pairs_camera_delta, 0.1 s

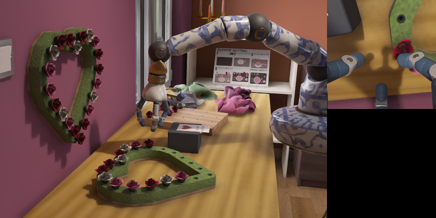R -39 53 1387, -10 95 29, -77 11 -62, 50, tips 0 -34 147, 28 16 147, -28 16 147. Base. Camera 529, 1 -96 -27

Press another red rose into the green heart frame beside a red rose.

position x=+11 y=-16 z=+52 rotation rx=+0.6 ry=-7.3 rz=-2.1 grip=+5 thumb thumb_x=+0 thumb_y=-2 thumb_z=+0 index index_x=+2 index_y=+1 index_z=+0 middle middle_x=-2 middle_y=+2 middle_z=+0 | base forward=+0 left=+0 turn_left=+0.0
